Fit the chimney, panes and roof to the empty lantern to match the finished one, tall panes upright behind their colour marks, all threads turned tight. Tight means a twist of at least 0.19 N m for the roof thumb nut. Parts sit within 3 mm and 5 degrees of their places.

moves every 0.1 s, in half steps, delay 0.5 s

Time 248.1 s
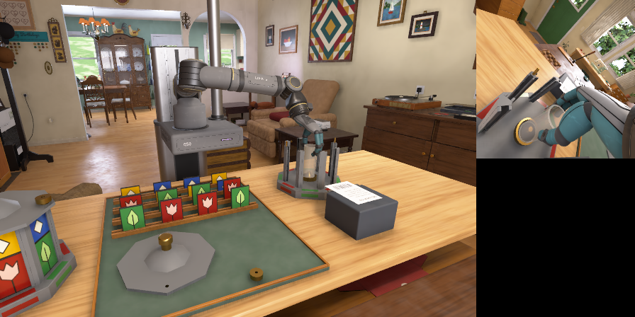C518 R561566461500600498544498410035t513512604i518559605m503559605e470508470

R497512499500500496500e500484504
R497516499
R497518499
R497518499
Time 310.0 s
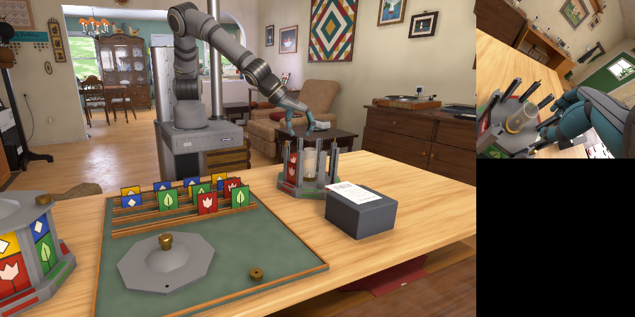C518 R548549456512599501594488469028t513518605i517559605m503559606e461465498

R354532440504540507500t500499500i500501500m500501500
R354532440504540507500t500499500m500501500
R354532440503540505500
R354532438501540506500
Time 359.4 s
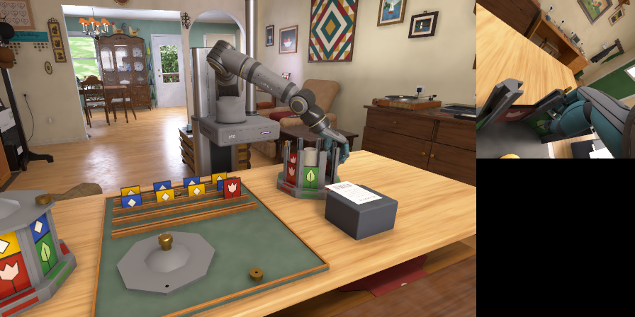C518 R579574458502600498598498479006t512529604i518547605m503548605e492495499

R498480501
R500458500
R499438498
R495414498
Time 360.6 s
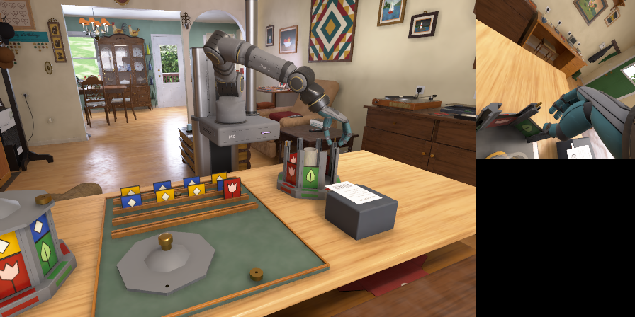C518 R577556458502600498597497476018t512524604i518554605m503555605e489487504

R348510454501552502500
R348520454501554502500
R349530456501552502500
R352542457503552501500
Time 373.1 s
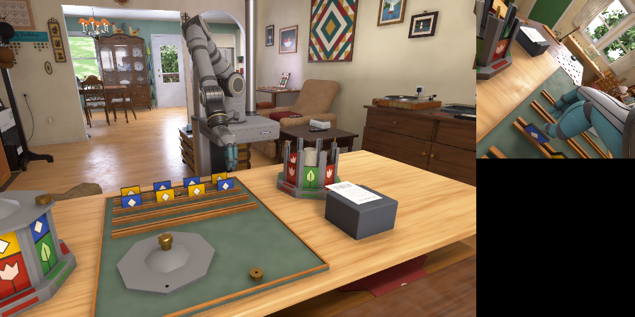C518 R496572447501600500537500407018t512524604i517555606m504555605e467472526

hold
hold
R500506500
R500514500t500503500i500496500m500497500
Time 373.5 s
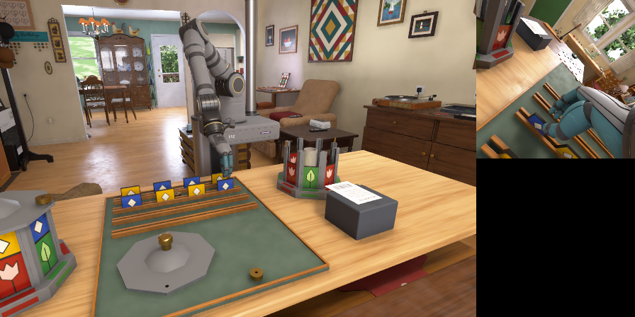C518 R493578447500600500537500407018t512524604i517555606m504555605e465475523

R500524500501500502500t500505500i500493500m500495500
R502532499t500505500m500494500
R499532498t500505500i500493500m500494500
R502528499t500505500i500493500m500494500
R500518500t500505500i500494499m500494500
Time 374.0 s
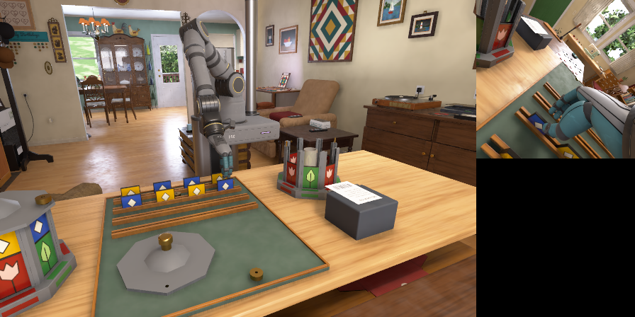C518 R493578447500600500537500407018t512524604i517555606m504555605e466475523

Rt500503500i500497499m500495499
Rt501505498i500495498m500499499
Rt501510496i500493497m500499498
Rt502513495i499491497m500498498
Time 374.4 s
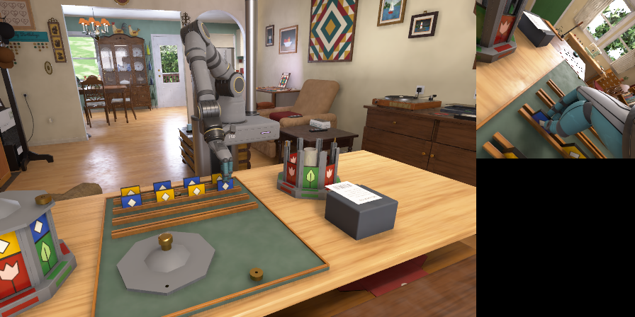C518 R493583447500600500537500407006t513529605i518547606m504548606e467476520

hold
Rt501512496
Ri499491496
R500500500
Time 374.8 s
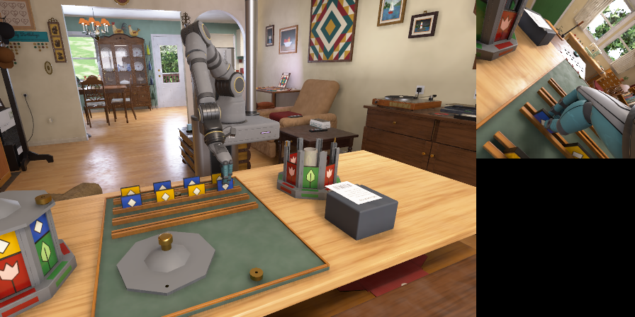C518 R493584447500600500537500407002t513530605i518544606m503545605e468477519

R500492500
R500482500
R500462500
R502440499
R512416501500496500500
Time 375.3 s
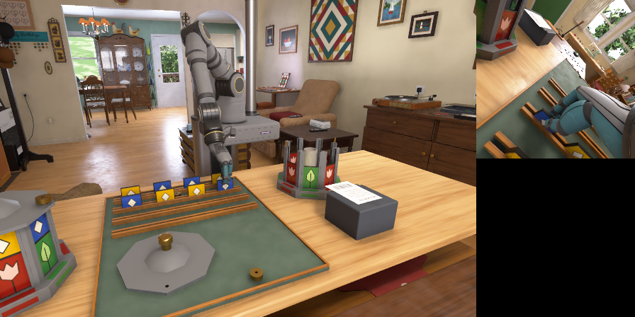C518 R493584447500600500537500407001t512531604i517544606m503545605e468477519

R526400502500492500500e480472557
R552394505500484500500e480476553
R576398508500474500500e483484542
R600404511499466498500e490490528
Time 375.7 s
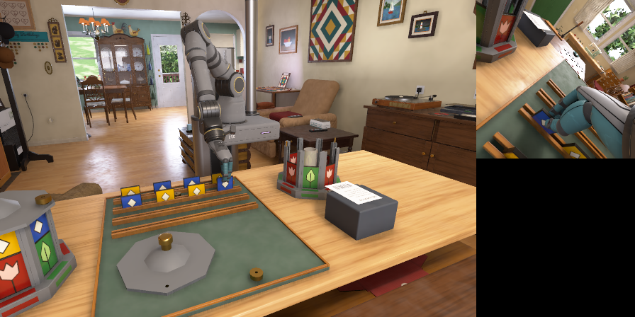C518 R493581447500600500537500407001t512531604i517544606m503545605e467476520

R616410512499460498500e496496513
R626412514499458498500
R633416515499456498500
R639426516499454498500
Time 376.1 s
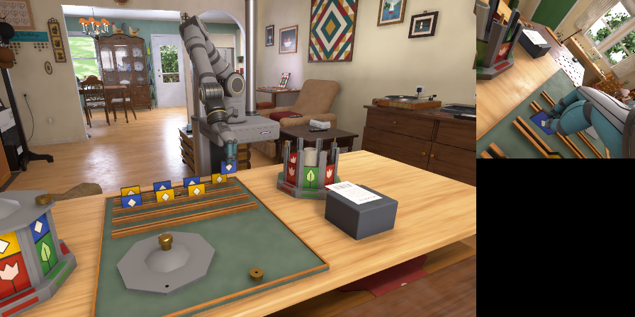C518 R498567448500600500541500409001t512531604i517544606m503545605e465472528

R644438518499452498500
R649454518499452498500e523524443
R650466517499450498500
R653480518499450498500
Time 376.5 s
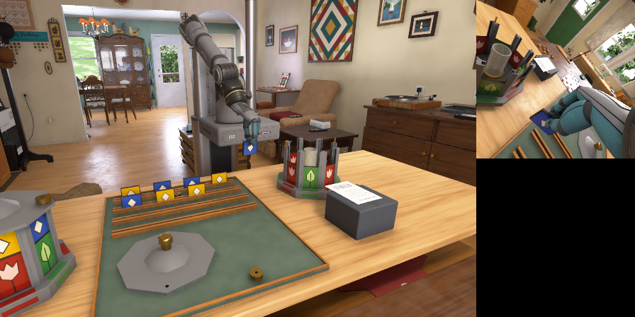C518 R515553450500600500559500419001t512531604i517544606m503545605e464470531

R655490517499448498500
R650496517499450498500
R642500517499452498500
R623500516499460498500
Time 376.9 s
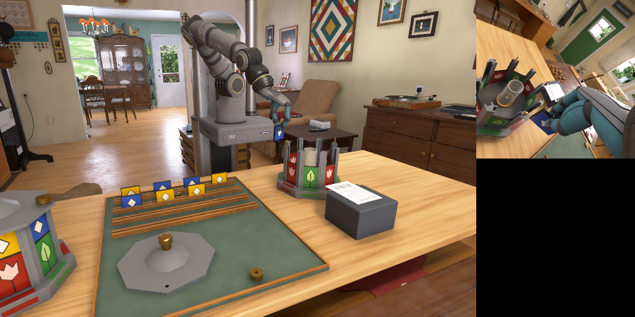C518 R537543453500600499577499436001t512531604i517544606m503545605e467472526

R604502514499466498500
R577508510499474498500
R553516507499482498500
R529522503
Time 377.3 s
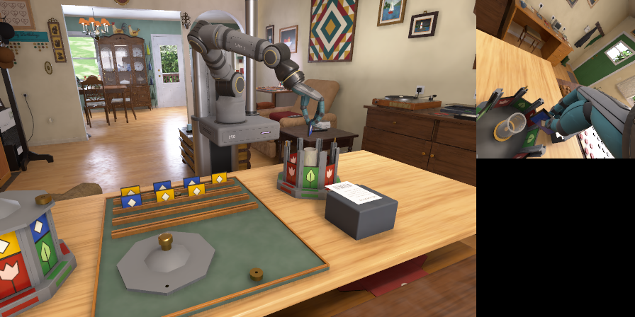C518 R560541456501600499591499459001t512531604i517544606m503545605e474478515

R514524502
R504518500
hold
hold
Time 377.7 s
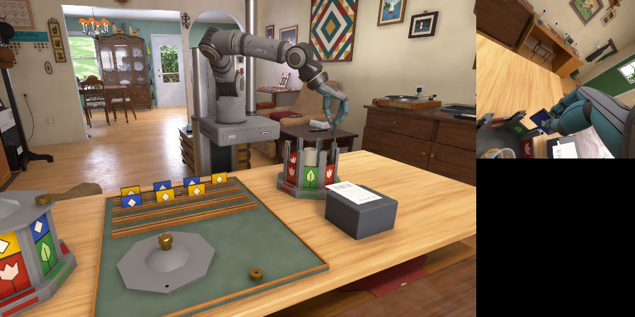C518 R576542458502600499597498476001t512531604i517544606m503545605e484484506

hold
hold
R500508500502504499500
R500516500501508497500
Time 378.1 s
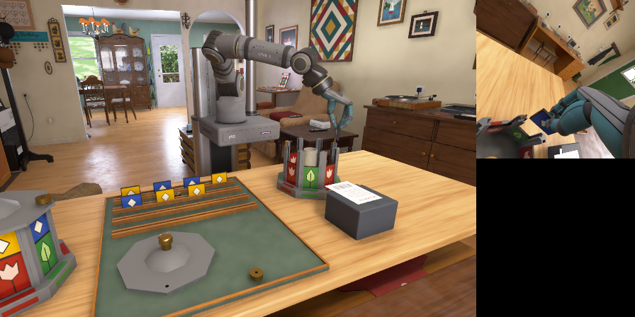C518 R579546458502600499598498479001t512531604i517544606m503545605e487486504

R500524500
R500524500502506499500
R499520498
R499518498
R499516498
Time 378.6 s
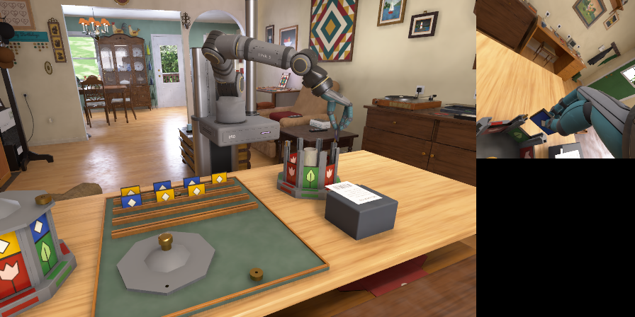C518 R579546458503600499598497478001t512531604i517544606m503545605e487487504

R498514501
R498510501
hold
hold
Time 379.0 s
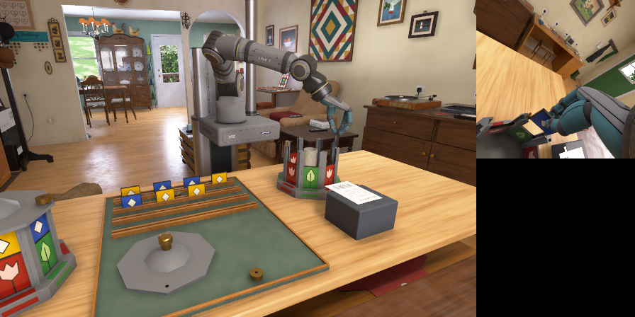C518 R579550458503600500597497475001t512531604i517544606m503545605e487487504

hold
hold
R500504500
R500512500
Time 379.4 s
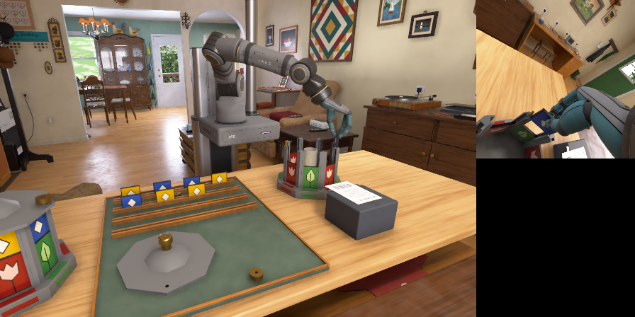C518 R579552458503600500597497475001t512531604i517544606m503545605e487488503

R500524500e498516492
R500536500t503512495i500492497
R499542498
R499544498t502509497i500494498m500498500
R499536498t500503499i499498499m500499499
R498528501t499499501i499500500m500500499
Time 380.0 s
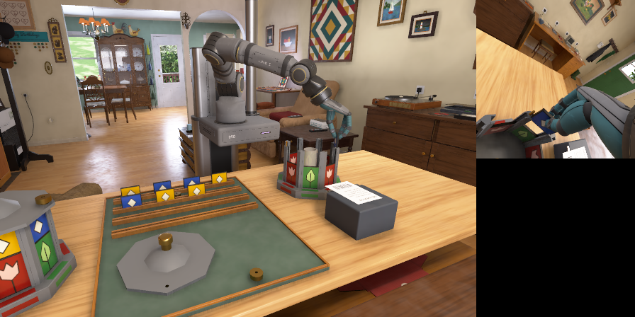C518 R579553458503600500597497475001t512531604i517544606m503545605e488488503

R498516501t499498500i499501499m500501499
Rt500498500i500502500m500502500
Rt500498500i500503500m500503501
Rt500495500i500507500m500506500
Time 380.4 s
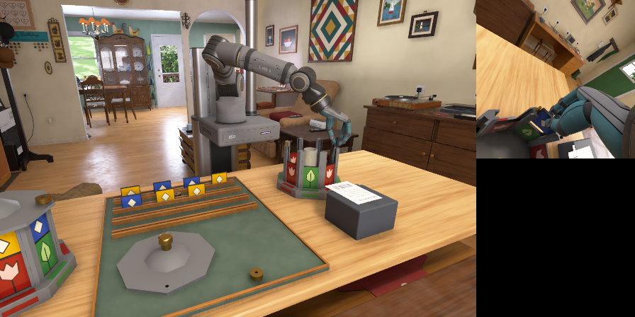C518 R579559458503600500597497475001t513532604i518544606m503546605e488491502

Rt501495500i500508500m500507500
hold
hold
R500492500
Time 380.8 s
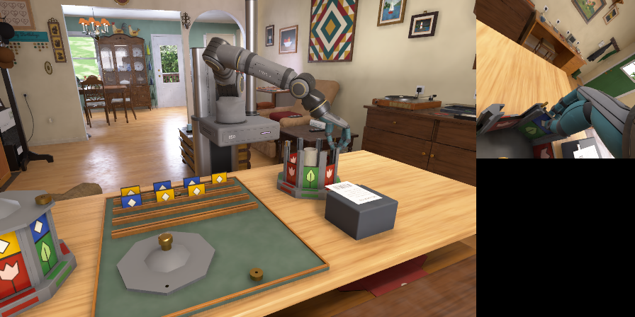C518 R579562459503600500597497475004t512529604i517546605m503547605e488492501

R500482500
R500462500
R497446499
R487436497500504500500
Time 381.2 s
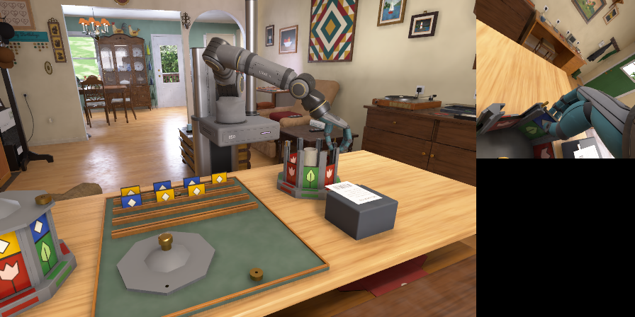C518 R579563459503600500597497475016t512525604i517553606m503554605e488492501

R474434493500508500500
R450448490500514500500
R429464485500520500500
R403482482501528502500
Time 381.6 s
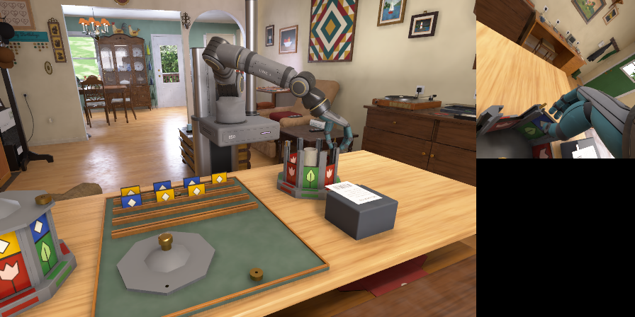C518 R579560459503600500597497475018t513524604i517555606m503555605e488491501

R383494479501534502500
R367500481503538501500e432462555
R357504484503542501500e432464564
R350504487503544501500e437464570
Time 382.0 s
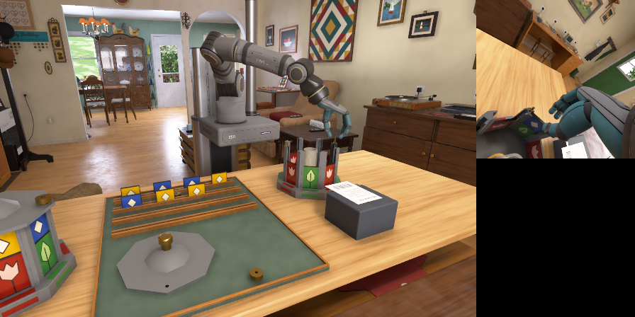C518 R576551458503600500596497472018t513524604i517555606m503555605e485486504

R350508492502544504500e446462575
R351518498502544504500e455464575
R353530503502544504500e464468570
R357546510501542502500
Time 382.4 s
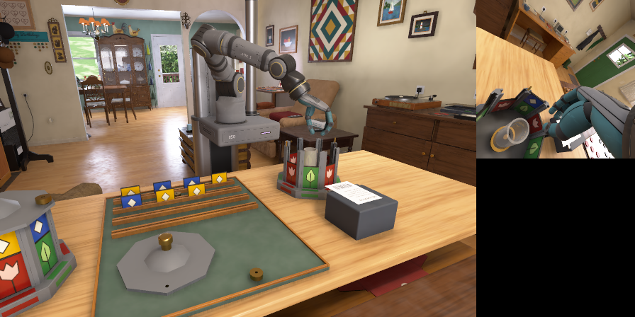C518 R560549455503600499590497457018t513524604i517555606m503555605e476480511

R362556515501542502500
R365564522501540502500
R369568525501540502500
R373566529501538502500
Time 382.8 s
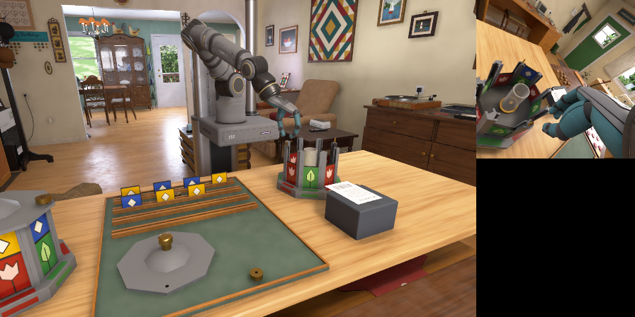C518 R538550453502600500578498437018t513524604i517555606m503555605e467475522

R380562530501536502500
R393556528501532502500
R409550524501526502500
R433548519501520502500
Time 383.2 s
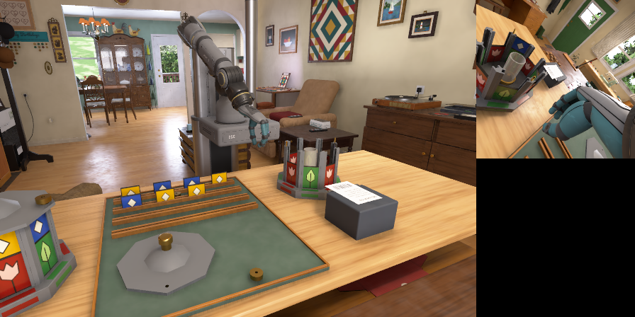C518 R516558454501600500562499422018t513524604i517555606m503555605e463471531

R455546512
R477542507501508502500
R490534503
R496522502
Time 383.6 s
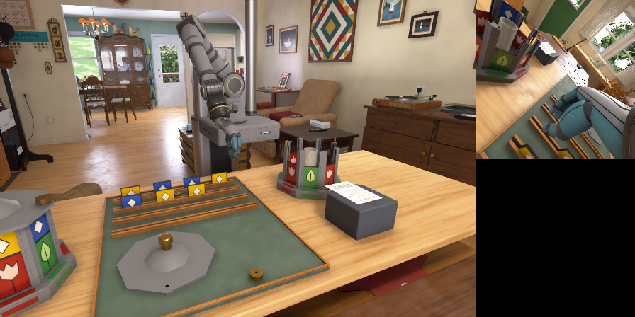C518 R497568459501600500546499411018t513524604i517555606m503555605e461470536

hold
hold
hold
hold
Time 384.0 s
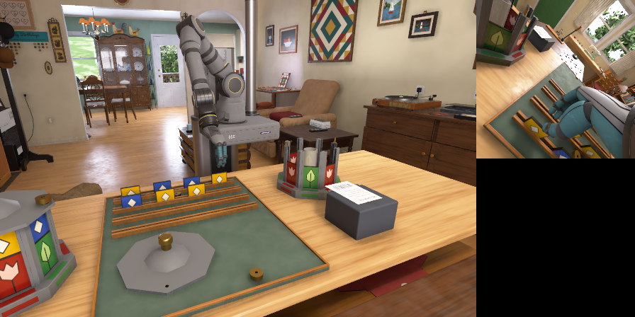C518 R488575461500600500538500407018t513524604i517555606m503555605e461470535

R501506497
R502514499t500503500i500496500m500498500
R502526499t500505500i500494500m500496500
R500534500i500494500m500496500
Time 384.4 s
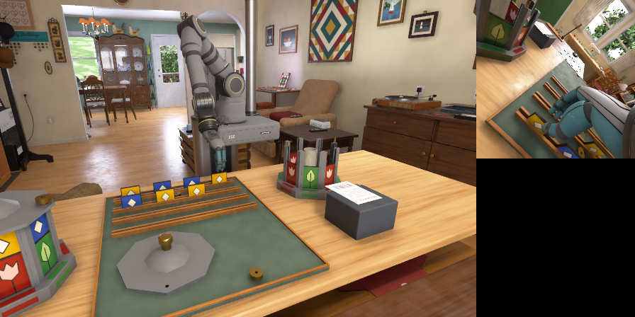C518 R488578461500600500537500407018t513524604i517555606m503555605e462471533

R500534500498500501500t500504500i500493499m500495500
R500528500t500504500i500493499m500495500
Rt500504500i500494500m500495500
Rt500504500i500498500m500495500
Rt500499500i500501500m500495500
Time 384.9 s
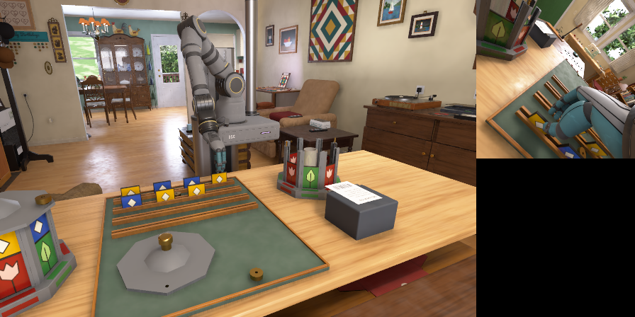C518 R488579461500600500537500407014t513526604i517552606m503553605e463471531

R500502500t500503499i500495498m501500500
Rt501509497i500494498m501500499
Rt501515495i500493497m500499498
Rt501516494i499493497m500497498
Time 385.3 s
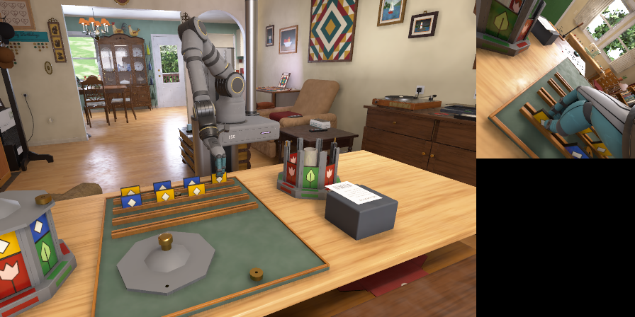C518 R488584461500600499537500407004t513530605i518545606m503547605e464473528

Rt501515495
Rt501514495m500498499
R499492498
R499480498
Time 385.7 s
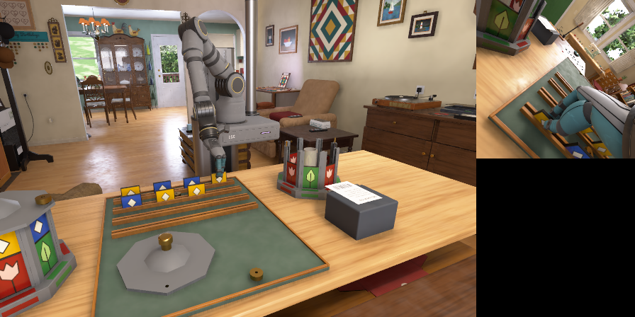C518 R488584461499600499537500407002t513529605i518543606m504545605e464473527

R501460497
R504440498
R513420495500498500500
R528406488
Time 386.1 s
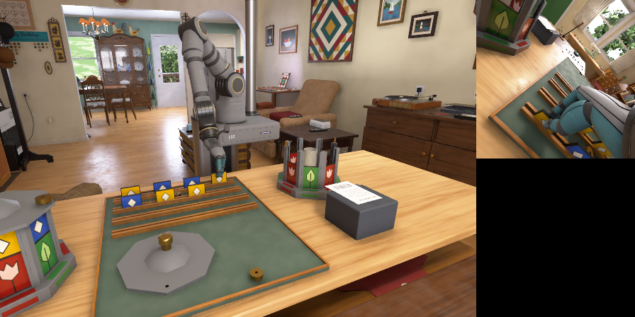C518 R488584461500600499537500407001t513530605i517543606m503544604e464473527

R551406476500496500500
R577410465500494500500
R602418459499492498500
R620422454499490498500
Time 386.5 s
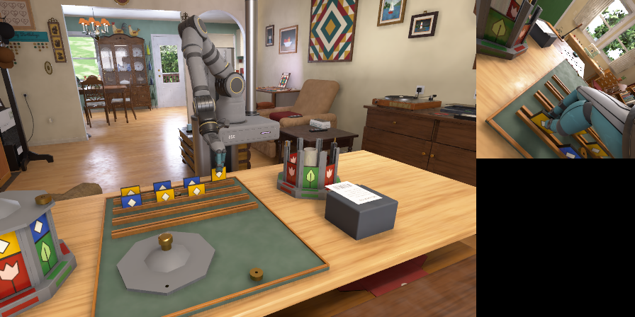C518 R488578461499600499537500407001t512530605i517542605m503545604e464471531

R629424454499490498500
R633422457499490498500
R635422460499490498500
R637424465497490499500e551496472
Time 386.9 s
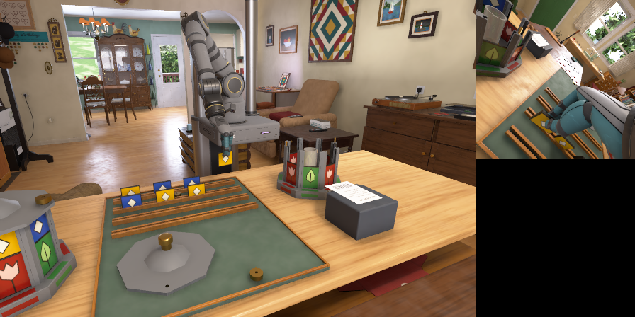C518 R496564458499600499539500408001t512530604i517542605m503545604e465467538

R642434470497490499500e554500465
R648450473497490499500e557506457
R654468480499490498500
R655484486499490498500t504514495
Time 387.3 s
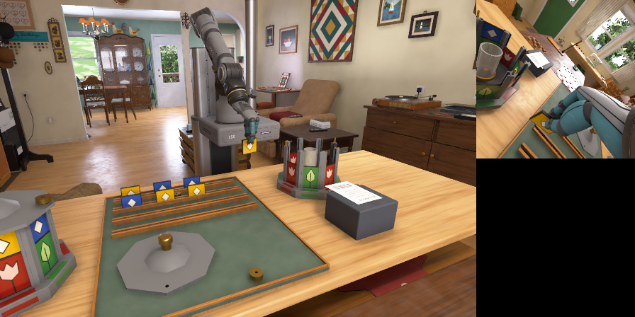C518 R515552451500600499544499410001t512530604i517542605m503545604e474464535

R649494493499490498500
R640498498497490499500
R620500501497492499500
R598504502497494499500
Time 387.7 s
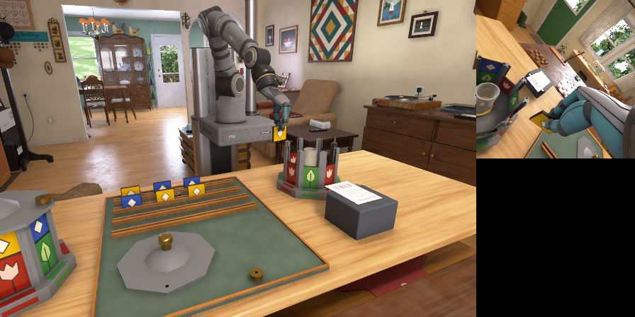C518 R537543447500600498548498412001t512530604i517542605m503545604e482463530

R568516501
R544528502
R522534500499498498500
R509532500
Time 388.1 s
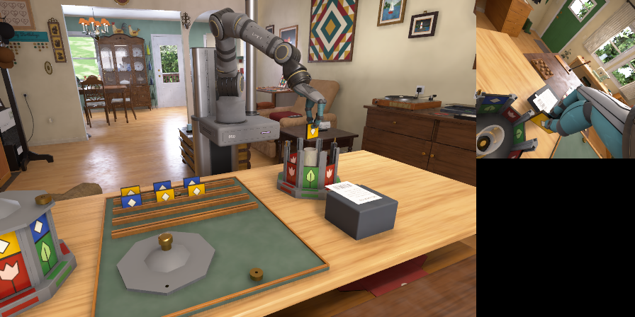C518 R560542446501600498553498415001t512530605i517542605m503545604e492466522

R502522499
R500512500
hold
hold
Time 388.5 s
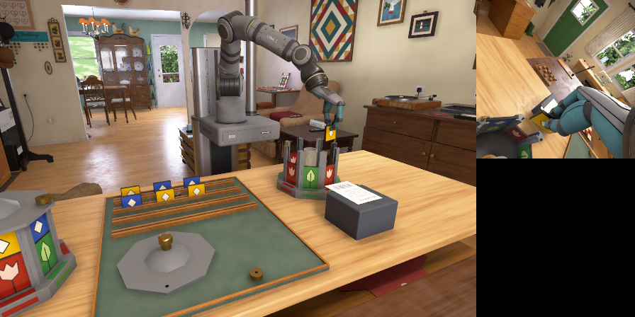C518 R571544446501600498554497416001t512530605i517542605m503545604e500469518

hold
hold
R499502498503506501500
R499504498504514503500
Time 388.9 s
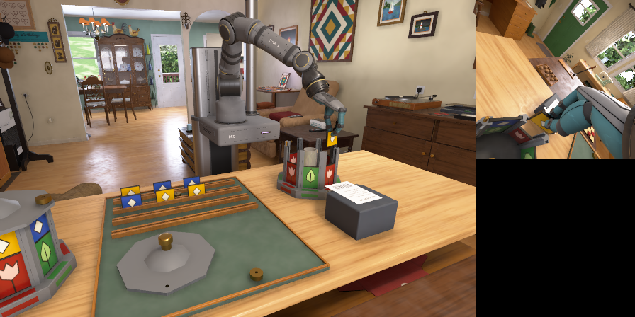C518 R571548446502600497555497416001t512530604i517542605m503545604e501471517

R500506496506520504500
R501508497506520504500
R500510496506516504500
R499512498
R499512498i500494497m500496498
R499512498
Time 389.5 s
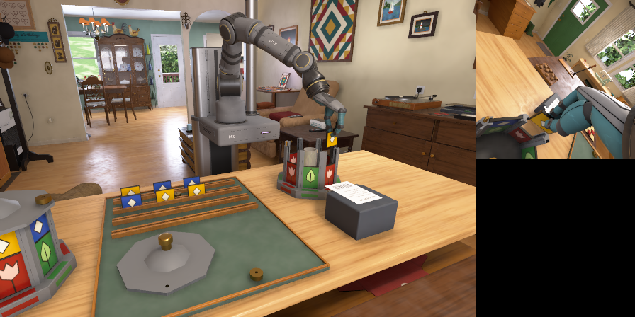C518 R571548446501600498553498415001t512530604i517542605m503545604e502471517

R500510500
R500510500
R500508500
hold
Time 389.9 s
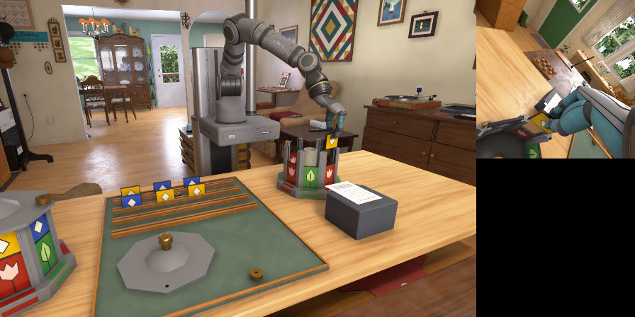C518 R572550446499600501545501411001t512531604i517542605m503545604e505471517

hold
hold
hold
R497504499
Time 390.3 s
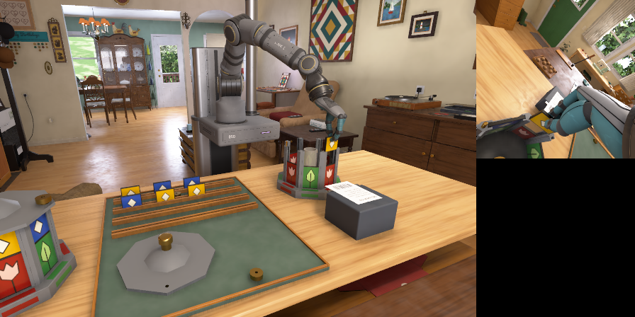C518 R572552446499600502544502410000t513531604i518542605m503545604e506472516

R497512499e496506493
R497526499
R500538500
R500544500
R500542500t502510497i499496499m501497499
